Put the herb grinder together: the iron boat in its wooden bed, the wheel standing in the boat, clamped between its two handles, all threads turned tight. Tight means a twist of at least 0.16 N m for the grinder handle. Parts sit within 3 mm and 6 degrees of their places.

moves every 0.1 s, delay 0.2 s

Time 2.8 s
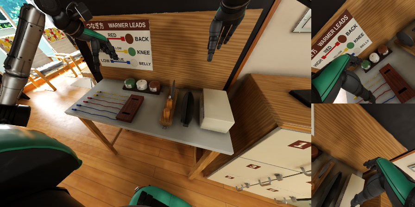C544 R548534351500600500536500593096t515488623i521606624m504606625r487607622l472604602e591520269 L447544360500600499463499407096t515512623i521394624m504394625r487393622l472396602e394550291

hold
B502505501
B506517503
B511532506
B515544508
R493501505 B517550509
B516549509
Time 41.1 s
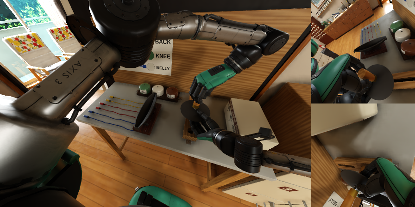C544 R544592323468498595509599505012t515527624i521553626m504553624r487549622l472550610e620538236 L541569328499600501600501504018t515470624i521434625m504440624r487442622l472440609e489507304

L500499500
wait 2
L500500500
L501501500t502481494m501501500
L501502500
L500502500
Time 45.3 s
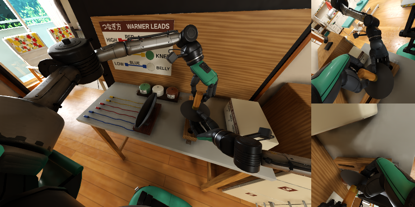C544 R544593323468498595509599505012t515527624i521553626m504553625r488549622l472550610e620539236 L542571330501600501443500582018t515470624i521433625m504441625r487442622l472440609e454526320

L500502496500559502500e562499483
L500502497500552503500e553495480
L500501497501545503500e543484480
L499501498501540502500e534472479
Rt500525492m501500500 L499499499501536502500t502488497m500499500e528468477
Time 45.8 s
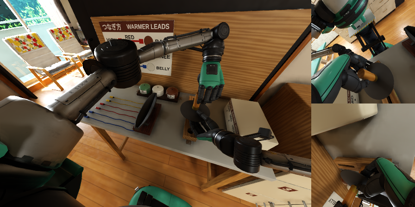C544 R544593323468498595509599505012t515526624i521553626m504553625r488549622l472550610e620539236 L543572328501600500534500594018t514470624i521434625m504441624r487442622l472440609e482524313

L498499500501528502500t502491498i500508498e522475481
L498499502500509501500t501497499i500502499m500501500
L497499503500488500500t500501500i500499500m500501500r500499500l500499500e492502506
L496500504500464500500t500501500i500499500m500499500r500498500l500498500
L497500503500447500500t501502500i500498500m500498500r500497500l500497500e459508524
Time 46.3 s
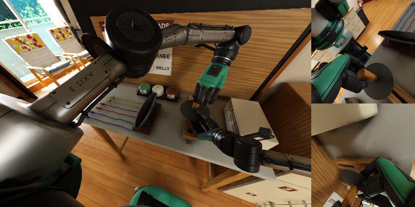C544 R544592323468498595509599505012t515527624i521553626m505554625r488549622l472550610e620538236 L542572328500600500560500580020t513472624i521433625m504441625r487442622l472439609e488515308

L498500502500439499500t501502500i500497500m500497500r500497500l500497500e444510528
L498499502499438499500t501505500i500494500m500492500r500492500l500492500
L499498501499437498500t501509499i500491500m500488499r500485500l499486500e431504518
L499497501499437498500t501507500i500494500m500486500l500489500
L499497501499437498500i500498500m500493500l501493500e437487502
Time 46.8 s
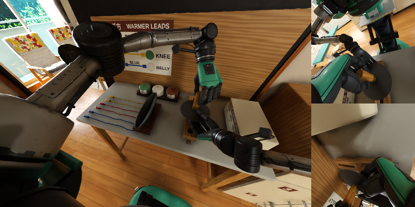C544 R544592323468498595509599505012t515527624i521553626m505554625r488548622l472550610e620538236 L541572329499600501466499594035t514478624i521426625m504431625r487431622l472429610e462518318

L499497501499438498500i500501500m500499500
L500497500500441498500m500502500e458471489
L501496499500445497500e472460483
L501496498500450497500e489449477
L501496498499453498500e507441470
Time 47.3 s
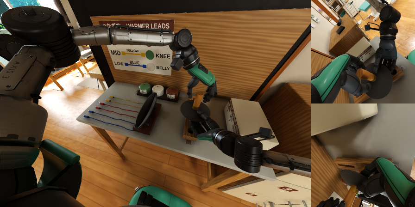C544 R544593323468498595509599505012t515527624i521553626m505554625r488548622l472550610e621539236 L541572329499600501402499519043t515482625i521425625m504425625r487424622l473422610e439507315

L502497498499456498500e526434459
L502496499500460498500
L501497499500464499500
L500497499500466500500e545461451
L500499499500463500500e536478465
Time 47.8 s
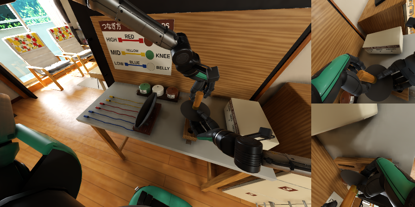C544 R544592323468498595509599505012t515527624i521553626m505554625r488548622l472550610e620538236 L541571329500600499412500452042t515482625i521425625m504425625r487424622l473422610e447482300

L500499500500457500500e526493484
L501500500500452499500e519505502
Rt501525492r501495497 L502499500500447499500e518517518
L502500500500442499500e522529530
L502500500499439500500e526540536
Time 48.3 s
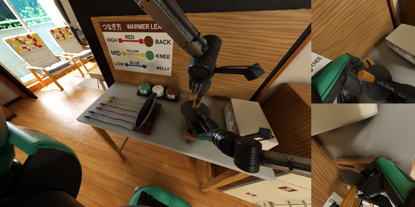C544 R544593323468498595509599505012t515527624i521553626m505554625r488548622l472550610e620539236 L541571329501600500476500403042t515482625i521425625m504425625r487424622l473422610e465474289

L501501500499438500500t500497500i500502500m500501501r500503500e528550538
L500501499498438500500t500494500i500505500m500504501r500506500l500503500e530551530
L499501499498438500500m500505500e533546518
L500501499499438500500t500495500i500505500m500506500r500506500l500503500e530552516
L500501499499440500500t500495500i500505500m500506500r500506500l500503500e526553514
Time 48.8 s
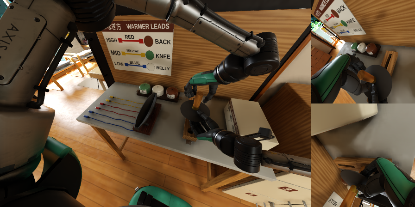C544 R544593323468498595509599505012t515527624i521553626m505554625r488548622l472550610e620538236 L541570329501600500573500432034t515478625i521429625m504428626r487429622l473425610e479495303

L498502500498449500500t500495500i500505500m500505500r500506500l500504500e519533504
Rt501525492m499500501r500496498 L498501500498462500500t500495500i499500500m500506500r500506500e515513496
L500499499499478499500t500495500i500499500m500506500r500506500l500504500
Lt500500499m500506500r500506500l500505500
Rm500495497 Lt501496499i500503500m500501499r500502499l500508500
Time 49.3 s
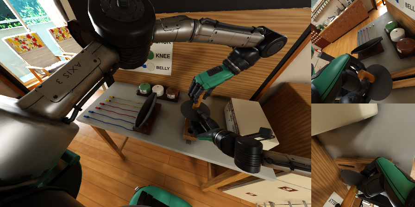C544 R544592323468498595509599505012t515527624i521553626m504554626r488549622l472550610e620539236 L541570329500600500600500501023t515473625i521432626m504436626r487437622l473429610e488509306

Lt501490497i500506499m500501498l500507500
L500500501500501500500t501490498
Rm501498499r501495498 L500501501500507501500t501490498m500502499
L499501502500516501500i500506498m500503499e493500504
L499501502500533500500e484499510
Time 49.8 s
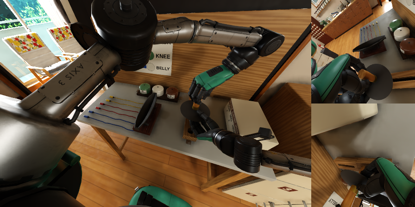C544 R544593323468498595509599505012t515526624i521553626m504553625r488548622l472550610e620539236 L541570329500600500600500501021t515471624i521433626m504437625r487440621l472438610e488509306

L499501502500550500500t501489497
L500501501501559501500t501487496i499507498
L500501500501561501500t502486496e463480508
L500500501500561501500m500503499
L499500501500561501500i500508498e452487509
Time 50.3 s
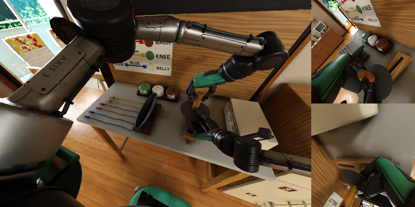C544 R544593324468498595509599505012t515526624i521553626m504553625r488548622l472550610e620539236 L541571329500600500576500435020t514470624i521433625m504437625r487440621l472438610e480506310

L499500501500561501500t501487496
L499501501500561501500e444501509
L500501501500561500500
L500501501500561500500e447515506
L499501502500557500500
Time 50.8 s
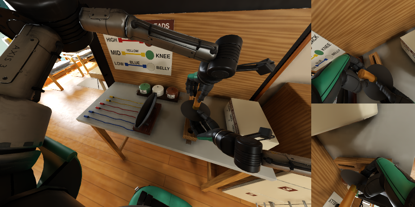C544 R544592323468498595509599505012t515526624i521553626m504553625r488548622l472550610e621538236 L541570329499600500478499402020t515470624i521433625m503437625r487440621l472438610e455501313

L499501502500552500500
L500501502500548500500e475521503
L501501502500546500500
L501502502499545500500
L500502502499546500500
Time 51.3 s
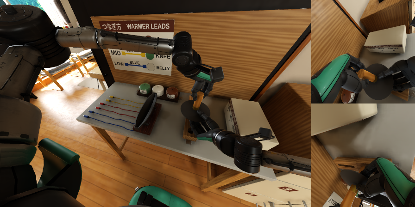C544 R544592323468498595509599505012t515526624i521553626m504553625r488548622l472550610e621538236 L541570329499600501405499468019t515470624i521433625m503437625r487440621l472438610e434512316

Rm500499499 L500502501499548500500
L500503501499550501500
L501503500499555502500
L501503500500559502500e551516505
L501503499499562502500
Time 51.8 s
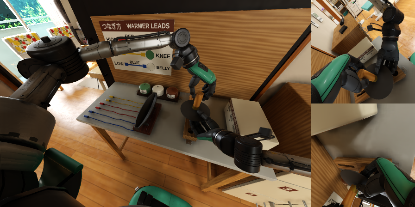C544 R544592323468498595509599505012t515526624i521553626m504553624r488548622l472550610e621538236 L541570330500600501414500551019t515469624i521432625m503437625r487440621l472438610e443526320

L500503499499562502500e565503494
L500503498500562502500t500489497i499510498m501504499
L500502498500559502500
L500502498500552503500e553492481
L500502499501544503500e542476480
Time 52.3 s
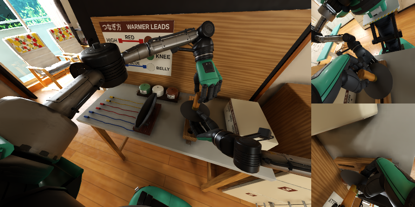C544 R544593323468498595509599505012t515526624i521553626m504553624r488548622l472550610e620539236 L542570330502600501493500600019t514469624i521433625m504438625r487440621l472438610e466528319

Rm500499500r501495497 L499501500501539502500e534463477
L499500501501535502500e530465475
L499500501501529501500t500490497i500506498m500502499e522475480
L499500501501512501500t500497500i500502500m500501500
L499500501500491501500t500501500i500499500m500499500l500499500
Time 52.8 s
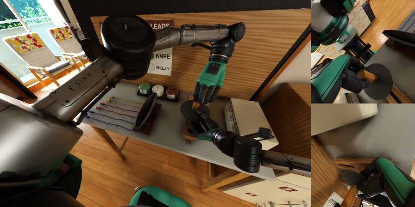C544 R544592324468498595509599505012t515526624i521553626m504553625r488548621l472550610e620539236 L542571329501600500563500577020t514470624i521433625m504438625r487440621l472438610e489514307

L499500502500466500500t500501500i500499500m500499500r500498500l500498500e479512517
L499501502500448500500t501501500i500498500m500498500r500497500l500497500
L498501502499439499500t501502500i500497500m500498500r500497500l500497500e444512529
L499499501499438499500t501505500i500495500m500493500r500493500l500493500
L499498501499437499500t501509500i500492500m500488499r500489500l500486500
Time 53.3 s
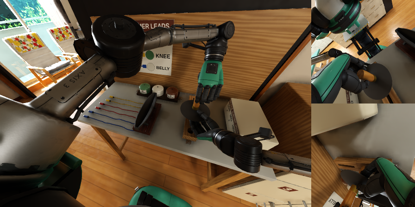C544 R544592323468498595509599505012t515526624i521553626m504553625r488548621l472550610e620538236 L541571329500600501521500598024t514473624i521431625m504435625r487438621l472436610e482516311

L499498501499437499500i500495500r500489500l500489500
Rt502526492i498486494m499500500 L499498501499437498500i500498500m500495500l500493499e436484502
L499498500500438498500m500500501r500497500
L500497499500440497500i500501500e456469488
L501497499500443497500e472458481
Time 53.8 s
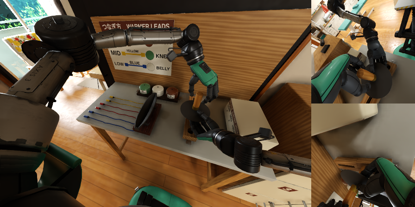C544 R544593323468498595509599505012t515527624i519553626m503553625r488548621l472550610e621539236 L541571330498600501417498556043t515482624i521424625m504424625r487425621l472422609e446512318

L501497499499447497500
L502496498499450498500e513433462
L502497497499454498500e536426449
L500496499500460499500
L499497500500466499500e540457453
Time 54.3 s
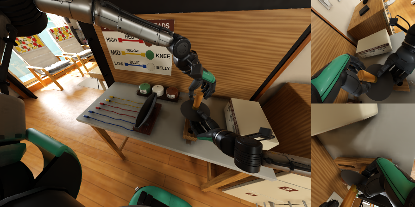C544 R544592323468498595509599505012t515527625i519553626m503553625r488548621l472550610e621538236 L542571329500600499405499469042t515482624i521425625m504425626r487425621l472422609e446484302

L499499501500469500500e530477467
L500500501500468500500e525487476
L501500500500462500500e524493483
Rt501526491m501500500 L502499499500455499500e520501496
L502499500500449499500e518512512
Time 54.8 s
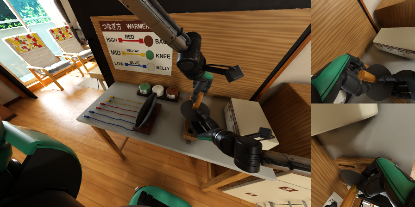C544 R544592323468498595509599505012t515527625i519553626m503554625r488548621l472550610e621538236 L541571329500600499439499421042t515482624i521425625m504425626r487425621l472422609e462471286

L501500500500443499500e521525526
L501501500499439500500e525536535
L500502500499438500500t500499500i500501500m500501500l500502500e528547538
L500502500499438500500t500495500i500505500m500506500r501504500l500506500e531553534
L499503500499438500500i500505500
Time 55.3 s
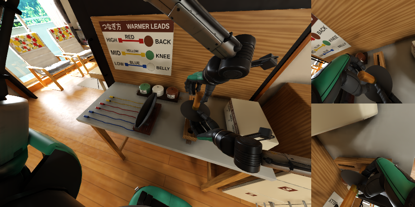C544 R544593323468498595509599505012t515527624i519553626m504554625r488548621l472550610e620539236 L541570329501600500522500402042t515482624i521425625m504425626r487425621l472422609e469480294

L500501499498438499500t500495500i500505500m500506500r500504500l500506500e532549516
L500501498498438499500t500496500i500505500m500506500r500504500l500505500e526556517
L498503500498445500500t500496500i500505500m500506500r500504500l500505500
L498502501499458500500t500496500i500501500m500506500r500504500l500505500e519518497
Rt500525492i501488495m500496498r501497499 L499500500499474500500t500496500m500506500r500504500l500505500
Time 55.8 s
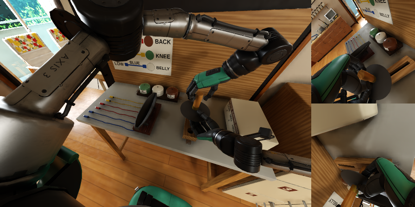C544 R544592323468498595509599505012t515527624i519553626m504554625r488548621l472550610e620538236 L541570329500600501598500481026t515475624i521433626m504434626r488431621l472431609e486509307

Lt500496500m500501499r500504500l500505500
L500500500499497500500t500497499i500503499m501503498r500507500l500505500
Ri501487495m500498499r501496498 Lt500492498i500506499m501504498r500506500
Lt501487496i500509498m500506498
Lt501487496
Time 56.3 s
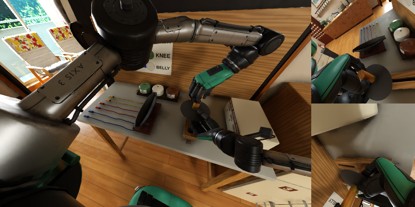C545 R544592323468498595509599505012t515527624i520553626m504553625r488549622l472550610e621538236 L541570329500600500600500504022t515472624i521434625m504436626r488440621l472439609e489509305

L500500500500505500500t500492498i500505499m500504499
L500501500500513500500
L500501499500528500500e486500509
L500501499500545500500
L500501500500557500500t500490497i499506498
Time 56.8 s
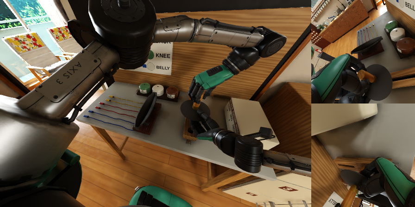C544 R544592323468498595509599505012t515527624i522553626m504553625r488549622l472550610e620538236 L541570329500600500599500485021t516472624i521434625m504437626r488441621l472440609e486509307

L500501500500561501500t500489497i499507498e466480508
L500500500501562501500t500487497m501505498
L500500500501561501500t500488497
L499500500500561501500e449493510
L499501501500561501500
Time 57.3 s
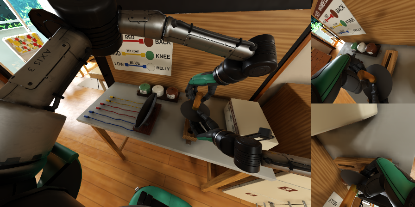C544 R544593323468498595509599505012t515527624i522553626m504553625r488549622l472550610e620538236 L541571329500600500547500412020t516471624i521434625m504437626r488441621l472440609e473503311

L499501501500561500500e443504507
L499501501500561500500
L499501501500558500500
L499501501500553500500e462519503
L500501502500549500500
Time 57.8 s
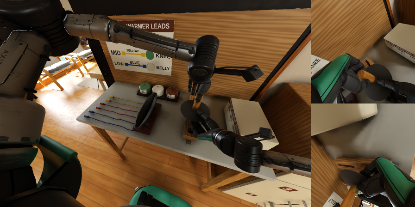C544 R544592323468498595509599505012t515527624i522553626m504553625r488549622l472550610e621538236 L541571329499600500437500422020t516471624i521434625m504437626r488441621l472440609e441506315

L500501502500547500500
L500502502499546500500
L500502502499546501500e502541510
L501502502499549501500e514554512
L500503502499552501500
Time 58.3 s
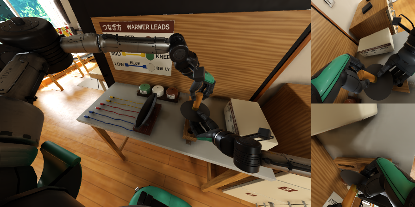C544 R544593324468498595509599505012t515527624i522553626m504553625r488549622l472550610e620539236 L541571329500600501400500495020t516471624i521434625m504437626r488441621l472440609e434518318

L500503501498556501500
L501503500499560502500t498488497i500508498
L501504500499562502500
L501504500499562502500e565498495
L500503499499562502500e566491489
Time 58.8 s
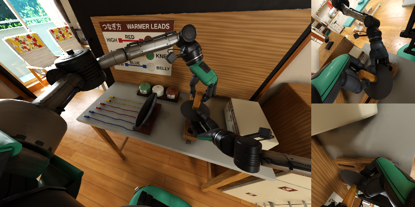C544 R544593324468498595509599505012t515527624i522553626m504553624r488549622l472550610e620538236 L541570330501600502441499581020t516471624i521434625m504437626r488441621l472440609e453532321

L500502499500560503500
L500502499500552503500e554485482
L501502499500544503500e541472479
L500501500500539502500e534462477
Rt501526491r500497498 L500500500500536501500e529464476
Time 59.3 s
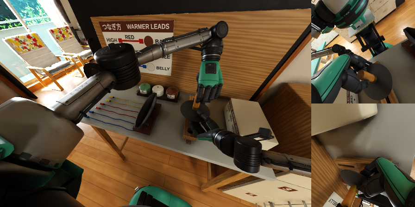C544 R544593323468498595509599505012t515527624i522553626m504553624r488549622l472550610e620538236 L542571329501600500532499595020t515471624i521435625m504437625r488441621l472440609e480525314

L500500501500530501500t499490497i500506499m500503499e524473478
L500500501500513501500t500496499i500502500m500501500
L500500500500492501500t500501500i500499500m500499500e498502502
L500500501500468500500t500501500i500499500m500499500r500498500l500498500e480512516
L499501501500450500500t500502500i500498500m500498500r500497500l500497500
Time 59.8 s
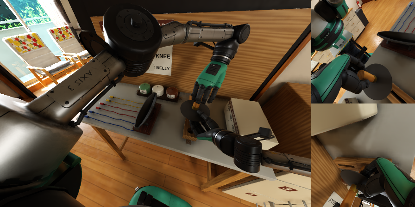C544 R544592324468498595509599505012t515527624i522553626m504553624r488549621l472550610e620538236 L541571329500600500562500579022t515473624i522434626m504436626r488441621l472440609e488514307

L499501502499440499500t501502500i500498500m500498500r500497500l500497500e448508526
L499499501499437499500t501505500i500495500m500494500r500494500l500494500e437508525
L499498501499437499500t500508500i500492500m500488499r500489500l500488501
L499498501499438498500m500491500r500489500l500488500
L500498500499438498500i499497500m500496500r500491500l501491500e438487503
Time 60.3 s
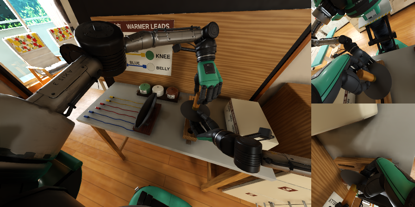C544 R544592323468498595509599505012t515527624i522553626m504553624r488549621l472550610e620538236 L541571329499600501470499595035t515478624i522428626m504429625r488433621l472431609e464518318

Re500501500 L500498500499438498500t500501500e444478495
L500497500499440498500
L500498499499442497500e468461483
L501497499499446497500e487448476
L501497498499451498500
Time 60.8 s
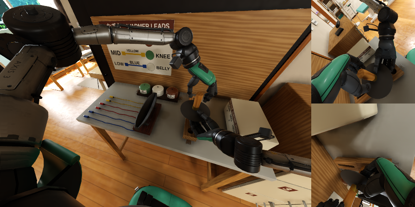C544 R544592323468498595509599505012t515527624i522553626m504553624r488549621l472550610e621539236 L541571329499600501402499522042t515482624i521425626m504425625r488424621l473422609e440506315

L501498498500455499500e529429455
L501498499500461499500
L500497501500466499500e547447446
L499498501500469499500e539467458
L499499501500469500500e530481469
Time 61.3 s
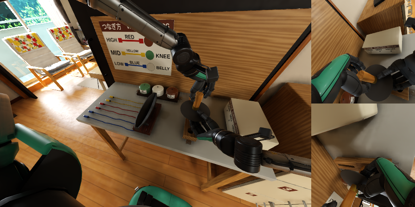C544 R544592323468498595509599505012t515527624i522553626m504553624r488549621l472550610e620539236 L541571329500600499414500449042t515482624i521425626m504425625r488424621l473422609e452476294

L500500500500463500500e525491481
Ri498486494r500498499 L501501500499456500500e521501495
L502500500500449499500e518511510
L502500500500443499500e520523525
L501500501500440499500e524534533
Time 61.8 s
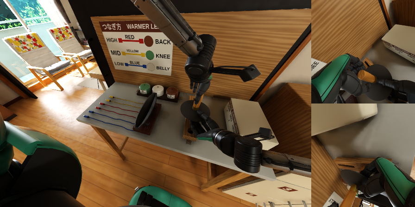C544 R544592323468498595509599505011t515527624i522553626m504553624r487549621l472550610e620539236 L541571329500600500466500406042t515482624i521425626m504425625r488424621l473422609e465473288

L500501501499438499500e527545538
L500502500498438500500t500495500i500506500m500505500r500504500l500504500e528554537
L499502500498438500500e533548523
L499502499498438500500t500495500i500506500m500505500r500504500l500504500e532547515
L500502498499438500500t500496500i500506500m500505500r500504500l500504500e527554515
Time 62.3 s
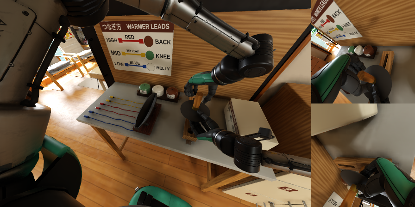C544 R544593323468498595509599505012t515527624i522553626m504553624r487549621l472550610e620539236 L541571329501600501565500424034t515478624i521429626m504428625r488427621l473425609e477494303

L499503499498443500500t500497500i500506500m500505500r500504500l500504500
L498503501498454500500t500497500i500501500m500505500r500504500l500504500e519524499
L499501500499470500500t500496500m500505500r500504500l500505500e513506494
L500499499499486500500t500496500m500505500r500504500l500505500
Lt500501500i500502499m500501499r500505500l500506500
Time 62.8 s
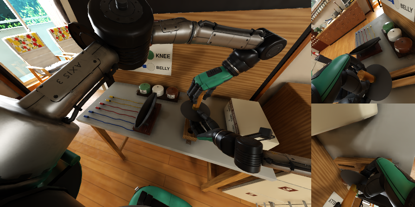C545 R544592323468498595509599505012t515527624i522553626m504553624r487549621l472550610e620538236 L541571329500600501600500497025t515474624i521433626m504435626r488433621l473431609e487509306

Lt500496499i500506499m500501499r500506500l500506500
Lt501490497i500508498m500502498
L500501501500503500500i500506499
L500501501500511500500i500506499m500503500r500502500
L500502500500524500500e488501508
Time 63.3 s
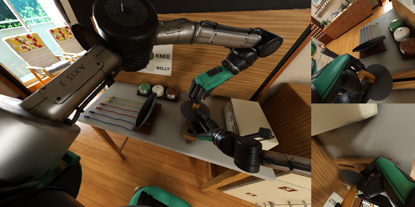C544 R544593323468498595509599505012t515527624i522553626m504553624r487549621l472550610e620539236 L541571329500600500600500503021t515472624i521434625m504437625r488440621l473439609e489510306

L500501500500542500500t500492498i500507498m500503499
Rt499525492r501497499 L500501501500555501500t500491498
L500500501501561501500t500490498i499508498
L500500500501562501500t500488497i499508498m501503499
L499500500500561501500t500487497i499509498e454486510
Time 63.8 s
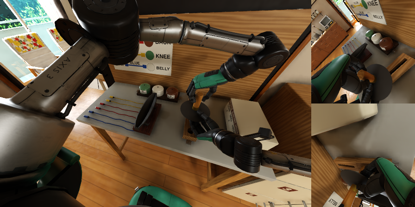C544 R544593324468498595509599505012t515527624i522553626m504553624r488549621l472550610e620539236 L541571329500600500576500435021t516471624i521435626m503437625r488442621l473439609e478505310

L499500501500561501500
L499500501500561501500t500488497m500504499e446497509
L499501501500561500500
L499501501500561500500e444510506
L499501501500559500500
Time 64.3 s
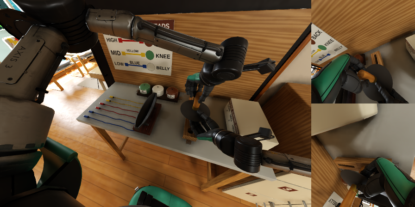C544 R544592323468498595509599505012t515527624i522553626m504553624r488549621l472550610e620538236 L541571329499600500489500401020t515471624i521434626m504437625r488442621l473439609e458502313

L499501502500554500500
L500502502500550500500
L500502502500547500500
L500502503500546500500
L500502503499545500500
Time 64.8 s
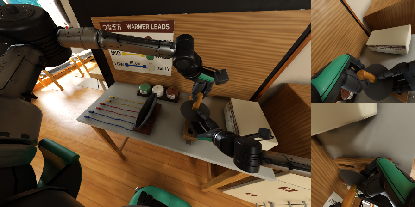C544 R544593324468498595509599505012t515527624i522553626m504553624r488549621l472550610e620539236 L541571329499600501408500461020t516471624i521434626m504437626r488442621l473439609e434512316

L500502503499546501500
L500503502499548501500
L501503501499552501500
L501503501498557502500
L501504501499560502500e555513503
